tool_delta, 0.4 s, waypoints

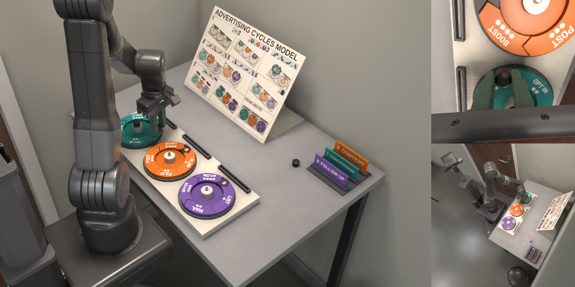R -177 951 1103, -1 100 1, -63 0 -78, 21. Base. Camera 1040, 0 68 73, 100 0 0

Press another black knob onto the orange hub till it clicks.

R576541499500501500479 B500500500
